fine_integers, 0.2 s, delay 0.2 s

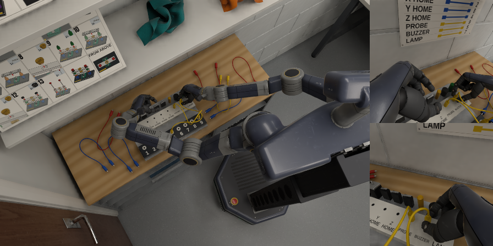R 443 371 71, -13 56 -82, 96 27 4, 1, tips 17 35 124, 16 58 125, 7 45 63, -10 43 56, -22 41 51. L 406 504 199, -2 -72 -70, -100 3 0, 12, tips 15 -28 125, 15 -66 125, 6 -43 74, -10 -40 66, -21 -39 60. Base. Camera -116 538 1444, 31 -10 -95, -30 -96 1
44275,37139,7081,-15658,-21037,-5443,135,1720,3490,12403,1577,5785,12542,661,4466,6310,-1033,4310,5559,-2182,4149,5069,40649,50428,19937,17182,-17749,7251,1197,1479,-2759,12479,1486,-6614,12529,631,-4297,7423,-964,-4024,6619,-2090,-3875,5988,0,0,0

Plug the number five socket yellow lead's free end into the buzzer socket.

44250,37081,6671,-15707,-21042,-5370,39,1743,5226,11754,1916,3932,11801,654,4479,6350,-1056,4342,5537,-2138,4145,5066,40697,50463,19907,17180,-17745,7247,1119,1506,-2825,12429,1467,-6599,12489,617,-4311,7398,-969,-4036,6631,-2060,-3874,5989,2,-24,0
